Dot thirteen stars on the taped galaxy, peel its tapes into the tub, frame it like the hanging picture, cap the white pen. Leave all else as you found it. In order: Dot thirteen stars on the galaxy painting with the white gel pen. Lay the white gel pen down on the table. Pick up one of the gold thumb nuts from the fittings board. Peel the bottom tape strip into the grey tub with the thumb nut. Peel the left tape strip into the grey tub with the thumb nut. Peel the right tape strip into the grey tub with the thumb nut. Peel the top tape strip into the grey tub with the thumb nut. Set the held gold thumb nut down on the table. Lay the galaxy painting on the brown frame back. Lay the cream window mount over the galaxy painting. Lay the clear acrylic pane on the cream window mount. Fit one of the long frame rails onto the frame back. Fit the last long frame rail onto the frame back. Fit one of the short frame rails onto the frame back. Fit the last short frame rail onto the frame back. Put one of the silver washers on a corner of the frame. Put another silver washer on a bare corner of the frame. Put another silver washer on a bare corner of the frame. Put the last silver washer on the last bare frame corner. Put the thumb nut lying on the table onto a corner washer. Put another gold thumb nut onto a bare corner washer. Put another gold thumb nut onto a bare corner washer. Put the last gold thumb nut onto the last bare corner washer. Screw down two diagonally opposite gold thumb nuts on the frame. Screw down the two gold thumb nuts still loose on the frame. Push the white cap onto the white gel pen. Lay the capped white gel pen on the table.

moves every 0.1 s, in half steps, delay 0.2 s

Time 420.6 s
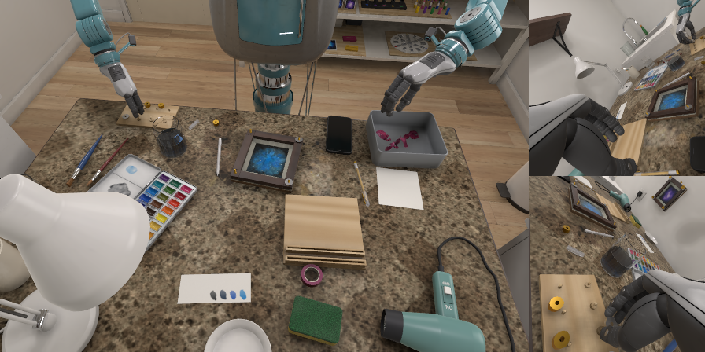C553 R406652430500600500551500414013t515531625i524558625m506560625e371570509 L575620392472594481579534552036t514479624i521428626m504428625e639572475

R615486484
R618494483e511528421
R618496479t500506499e517530408
R613496466498498499500
R605500451
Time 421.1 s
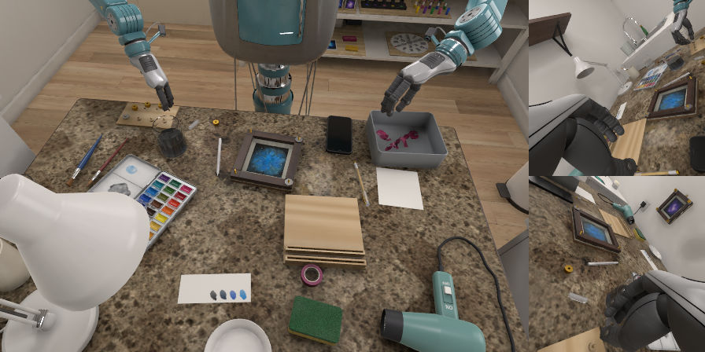C553 R435645427499600500552501415013t515531625i524558625m506560625e373576492 L575620392472594481579534552036t514479624i521428626m504428625e639572475

R592500431
R580500414
R566502402500498500500
R556504396e567506412
R552504393498498499500
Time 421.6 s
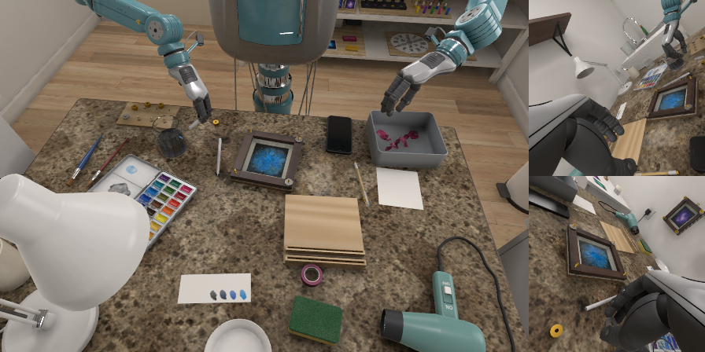C553 R458645413500600500553500415013t515531625i524558625m506560625e384584470 L575620392472594481579534552036t514479624i521428626m504428625e639572475

R551502392498498499500
R551506392
R547512397
R532528428
R515538462
